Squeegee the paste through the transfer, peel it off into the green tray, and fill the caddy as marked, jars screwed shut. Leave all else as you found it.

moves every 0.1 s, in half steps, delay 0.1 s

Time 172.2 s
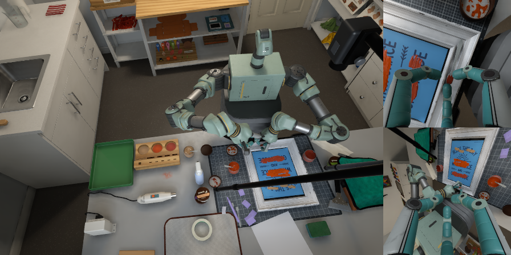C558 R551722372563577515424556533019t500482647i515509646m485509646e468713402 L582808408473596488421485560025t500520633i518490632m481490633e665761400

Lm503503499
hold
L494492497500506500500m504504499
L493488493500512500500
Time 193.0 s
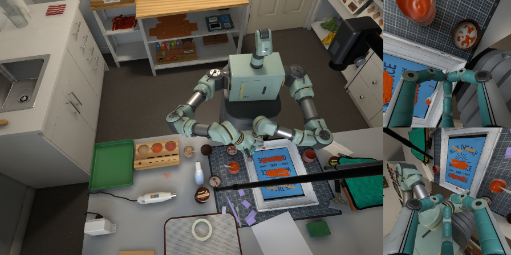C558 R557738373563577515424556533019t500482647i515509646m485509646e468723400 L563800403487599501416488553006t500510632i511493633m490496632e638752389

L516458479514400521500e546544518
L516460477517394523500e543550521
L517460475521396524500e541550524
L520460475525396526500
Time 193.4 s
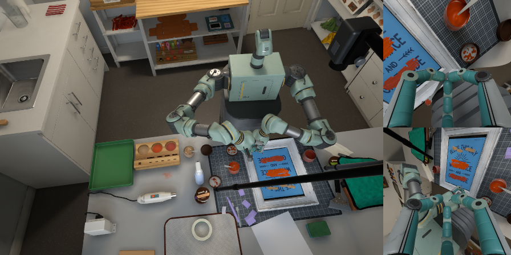C558 R557738373563577515424556533019t500482647i515509646m485509646e468723400 L566792399474596498404474493006t500510632i510493633m490496632e645757391

L519460474530398527500
L519460474531398528500
L519460474535400529500
L520460472538402529500
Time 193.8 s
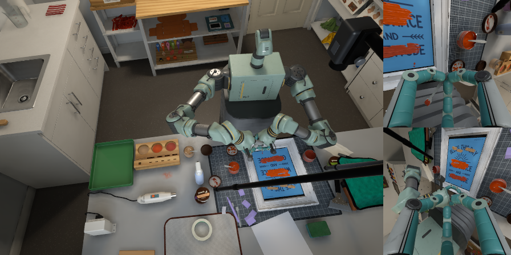C558 R557738373563577515424556533019t500482647i515509646m485509646e468723400 L568785394460591494434466433004t500509632i510493633m491497631e651766396

L517460472543404531500e515538522
L517460472547406532500
L519460474551408533500e514532521
L519460474554410533500e507534520
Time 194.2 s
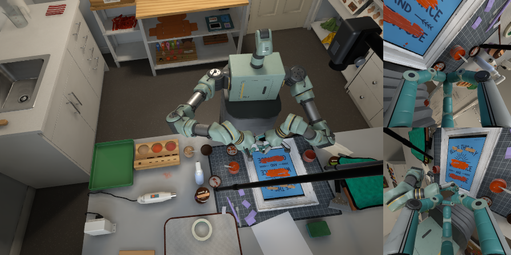C558 R557738373563577515424556533019t500482647i515509646m485509646e468723400 L571778389447584490490482402003t500509632i509494633m492497630e654773400

L519460474555412534500e505530518
L516460474560414535500e501530517
L516460474561416537500
L517460472566418538500e495528514
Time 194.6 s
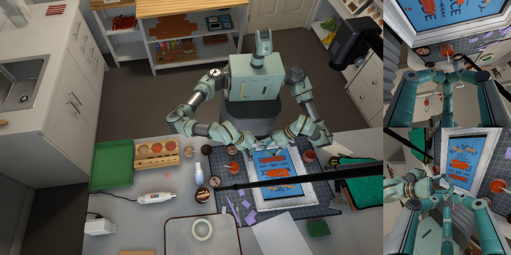C558 R557738373563577515424556533019t500482647i515509646m485509646e468723400 L574771383436576487543521412003t500509632i509494633m492497630e655779403

L517460472566424538500e488528513
L516464477563432535500e491524510
L511474485545454525500e493514507
L505486494525474514500e502504504
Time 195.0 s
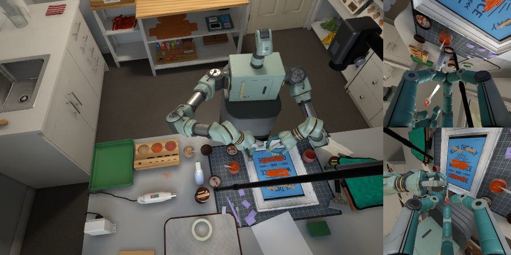C558 R557738373563577515424556533019t500482647i515509646m485509646e468723400 L577764378427566483565561455003t500509632i509494633m492497630e654783405

hold
L501496501
hold
hold
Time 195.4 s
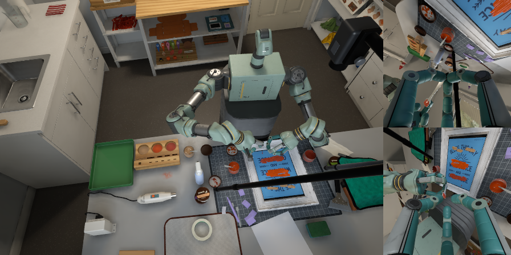C558 R557738373563577515424556533019t500482647i515509646m485509646e468723400 L577763377425564483565567464003t500509632i509494633m492497630e654784406

hold
R505496510480480498500
R508494518459458498500 L500498503
R511494524445442496500
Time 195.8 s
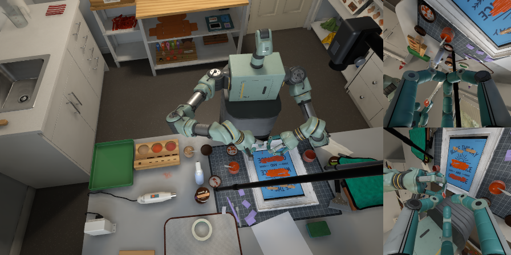C558 R557738373562577514422558525019t500482647i515509646m485509646e468723400 L577763377425564483565567464003t500509632i509494633m492497630e654784406

R511496524446442497500
R521514519462460498500
R530532514
R534542510
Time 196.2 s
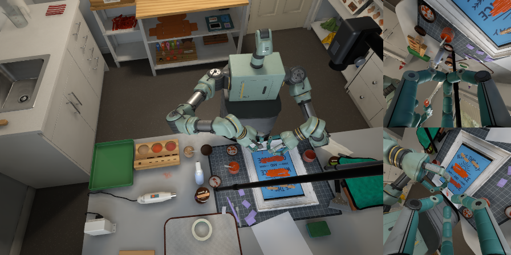C558 R560739377560580510422560483019t500482647i515509646m485509646e468721400 L577763378425564482565566464003t500509632i509494633m492497630e654784406

R529536507t500505500i497498501m503498501
R517522505
Rt500506500i496497500m504497500
Rt500505500i495497500m505497500
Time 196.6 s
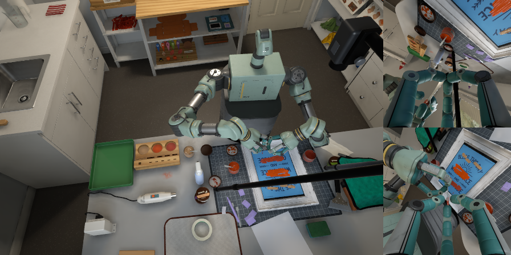C558 R565746377560580510422560482013t500487647i513508647m487508647e470725398 L577763377425564483565567464003t500509632i509494633m492497630e654784406

Rt500505500i495497500m505497500
Rt500505500i495497500m505497500
Rt500505500i494497500m506497500
Rt500502499i497498498m503498498
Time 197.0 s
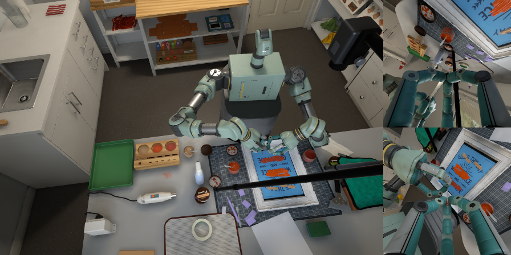C558 R565746377560580510422561482002t500492647i509505648m492505648e470726398 L577763377425564482565566464003t500509632i509494633m492497630e654784406

Rt500505497i493496495m507496495
Rt500508494i489493492m511494492
Rt500509495m511494493 Lm502501500
hold
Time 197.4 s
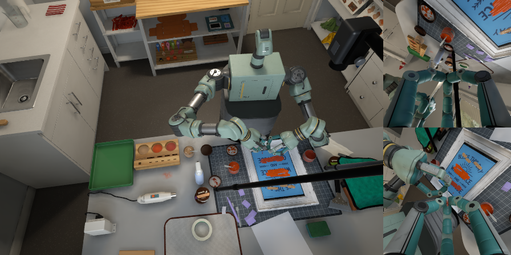C558 R565746377560580510422561482000t500493646i507504647m493504646e470726398 L577763377425564482565567464003t500508632i509494633m492497630e654784406

hold
hold
Lt500499499i497501498m501500499
Lt500500499i499500500m500499500
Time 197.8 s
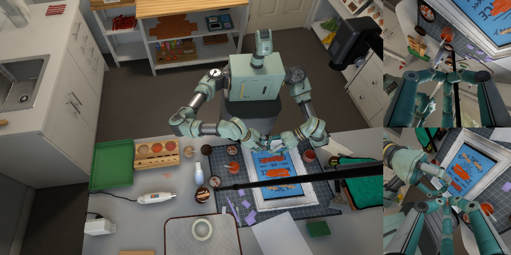C558 R565746377560580510422561482000t500493646i507504647m493504646e470726398 L577763377425564482565567464003t500509632i509494633m492497631e654784406

Lt500502500i501499500m499499500
Lt500503500i503499500m497498500
Lt500504500i504498500m496498500
Lt500508501i508496500m493495501
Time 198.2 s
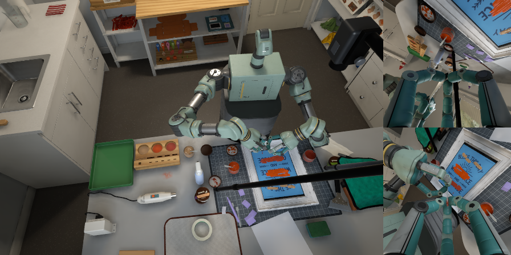C558 R565746377560580510422561482000t500493646i507504647m493504646e470726398 L577763377425564483565567464007t500511632i511493633m490496630e654784406

Rm509493494 Lt500511501i510494500m491494502
Li508496500
Li503499500m496497501
hold
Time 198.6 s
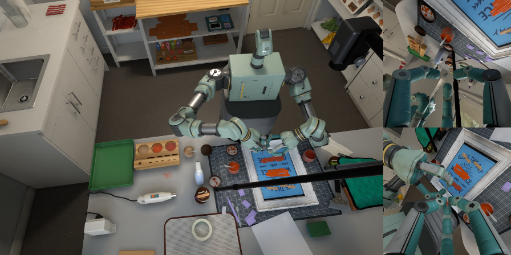C558 R565746377560580510422561482000t500493646i507504647m493504646e470726398 L577763377425564482565567464028t500522633i520488633m482490632e654784406

Lm499499500
hold
hold
hold
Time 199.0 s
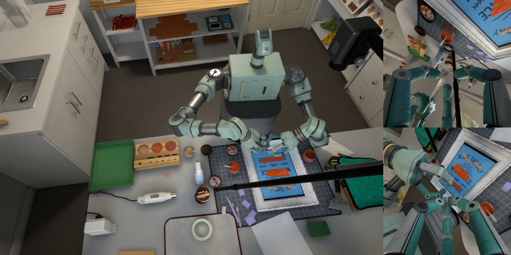C558 R565746377560580510422561482000t500493646i507504647m493504646e470726398 L577763377425564482565567464029t500523633i520489633m480489632e654784406

L510488504
L527474509
R492488500 L534472504493508493500t500508500i507496500m493495500
R476474500 L522488496481520483500
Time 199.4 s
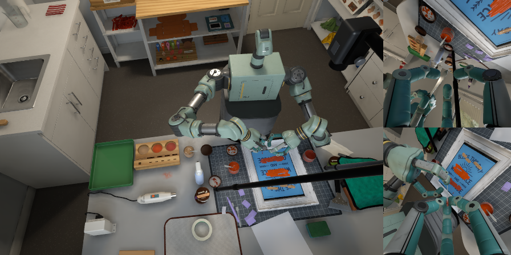C558 R564746377560580510422561482000t500493646i507504647m493504646e470726398 L580761378425564482566566464030t500523633i520488633m480489632e655783406

R448474501506510505500 L493518480469538469500
R417492505516526512500 L464546465457554455500
R393516511526542519500 L444568455451568450500m499500500
R379530514531550523500 L438578449451576447500
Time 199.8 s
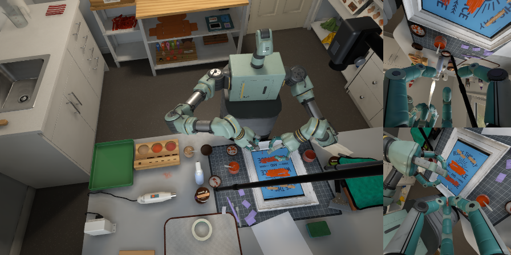C558 R554743377557582509419558493000t500493646i507504647m493504646e465723401 L579765374436575486564542436045t500531633i527485633m473484632e659774402

R378536516532554524500 L435580449455582448500
R378536516529554524500 L438580449459584450500e433438455
R379538517527556524500i490492493 L437580451465588449500e416440456
R379538517527556524500 L437580451471590452500
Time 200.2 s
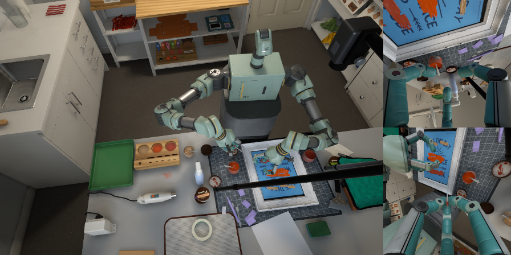C558 R532750380548587508416544531000t500493646i507504647m493504646e452724412 L568781364457590491529505404046t500531633i527485633m473485632e652762395

R379538517524558524500 L437580451477592454500
R379536514524558524500 L438580449482594454500
R383536515519556523500 L440578450488594457500
R389534515518554522500 L443574453495592461500
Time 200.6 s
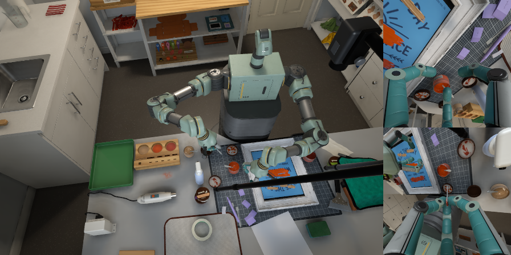C558 R509758382537593506429525566000t500493646i507504646m493504646e441725425 L557796355482598497471492405046t500531633i527485633m473485632e633752388

R392534515517554520500 L451562461500578467500
R390534514515556522500 L469538477499550480500
R385534514512558522500 L487514491
R383536515512560522500
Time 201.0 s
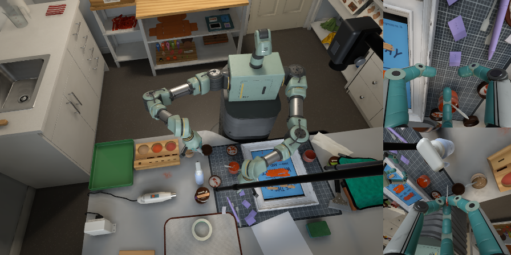C558 R488765384527596504454509588000t500493646i507504646m493504646e434726436 L549807348500600501433501426046t500531633i527485633m473485632e609745388

R382536517510562522500
R380538516510562522500 L502496504500500500500
R378538516507562522500
R379538514505562521500
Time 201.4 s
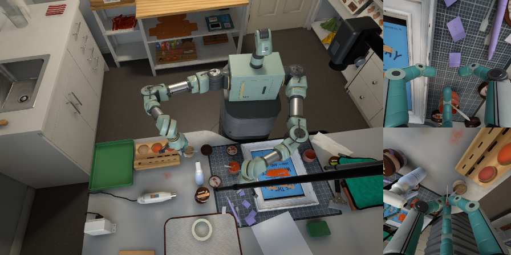C558 R465772386516599502490499599000t500493646i507504646m493504646e429729447 L550807348500600500432500426046t500531633i527485633m473485632e608745388

R380536516502562521500
R386536515501562520500
R399530513499554518500
R432520509499536513500
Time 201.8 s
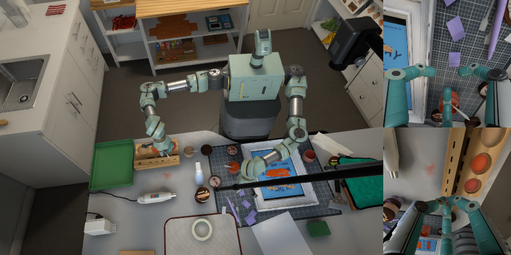C558 R443779389504600500529498596000t500493646i507504646m493504646e427732456 L549807348500600500432500427046t500531633i527485633m473485632e608745388

R468508506499518507500
R492500503
hold
hold
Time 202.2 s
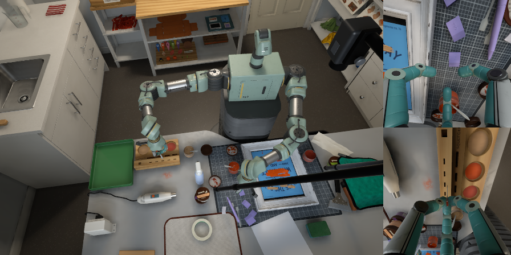C558 R436782389500600500540500592000t500493646i507504646m493504646e426733459 L549807348500600500432500426046t500531633i527485633m473485632e608745388

hold
Rt500509495i491493494m508493495
hold
hold
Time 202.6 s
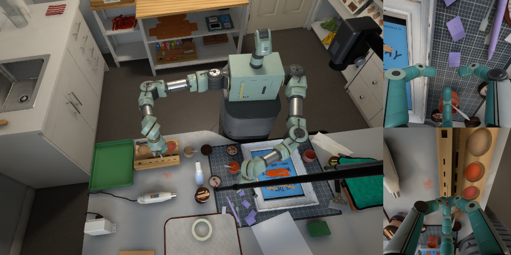C558 R436782389500600500540500592000t500493646i507504646m493503646e426733459 L549807348500600500432500426046t500531633i527485633m473485632e608745388

hold
hold
R504496501
L503496503
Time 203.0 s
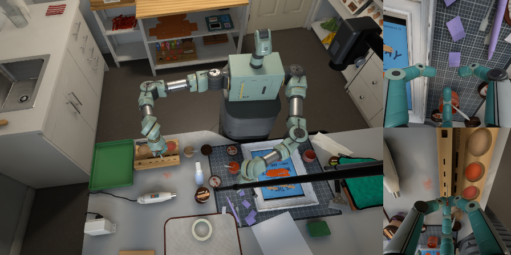C558 R436781389500600500540500592000t500493646i507504646m493503646e426733459 L549807348500600500432500426046t500531633i527485633m473485632e608745388

hold
hold
R504500493 L497514497
R504504487t500508495i492493495m507494495 L491530489
